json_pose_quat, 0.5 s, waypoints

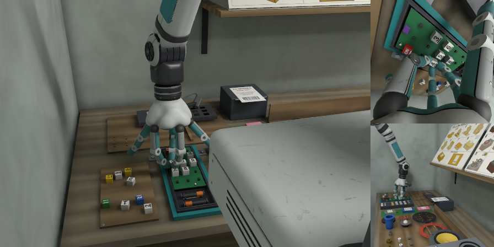R 509 184 855, -17 1 -99, -92 35 16, 13, tips 0 -14 147, 107 -35 134, 9 12 147, -8 11 146, -103 -33 137. Base. Camera -133 320 1289, 86 -23 -46, -25 -97 0
{"arm": {"position": [0.509, 0.184, 0.855], "rotation": [0.067, 0.568, -0.819, -0.052], "gripper": 0.013, "thumb": [0.000, -0.014, 0.147], "index": [0.107, -0.035, 0.134], "middle": [0.009, 0.012, 0.147], "ring": [-0.008, 0.011, 0.146], "little": [-0.103, -0.033, 0.137]}, "base": [0.000, 0.000, 0.000]}

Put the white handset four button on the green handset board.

{"arm": {"gripper": 0.016, "thumb": [0.000, -0.015, 0.147], "index": [0.108, -0.035, 0.133], "middle": [0.010, 0.013, 0.147], "ring": [-0.010, 0.013, 0.146], "little": [-0.104, -0.033, 0.137]}}
